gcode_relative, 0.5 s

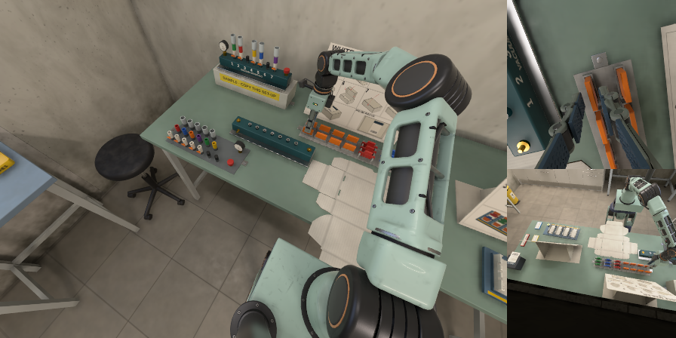R 622 243 61, -1 -1 -100, 100 -1 -1, 24. Base. Camera -21 168 701, 45 25 -86, 48 -88 0

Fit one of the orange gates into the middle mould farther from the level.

G91 G1 X0.2 Y0.3 Z-10.3
